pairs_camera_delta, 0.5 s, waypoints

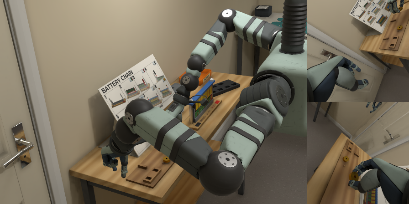R 76 116 1452, 6 89 45, -80 31 -51, 19, tips 12 23 104, 21 55 105, 5 54 104, -8 34 52. L -97 192 1069, 7 90 43, 64 29 -71, 16, tips 13 -19 105, 13 -60 105, 5 -36 62, -9 -34 55. Base. Camera 1623, -7 -90 -43

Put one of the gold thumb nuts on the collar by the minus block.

R: position x=+38 y=-92 z=+71 rotation rx=-2.5 ry=-28.3 rz=-14.0 grip=-14 thumb thumb_x=+1 thumb_y=+8 thumb_z=-2 index index_x=-1 index_y=-5 index_z=-2 middle middle_x=+0 middle_y=-4 middle_z=-1 ring ring_x=+0 ring_y=+1 ring_z=-4 | L: position x=+0 y=+0 z=+1 rotation rx=-0.1 ry=+0.0 rz=+0.0 grip=+1 thumb thumb_x=+0 thumb_y=+0 thumb_z=+0 index index_x=+0 index_y=+1 index_z=+0 middle middle_x=+0 middle_y=+0 middle_z=+0 ring ring_x=+0 ring_y=+0 ring_z=-1 | base forward=+0 left=+0 turn_left=+0.0
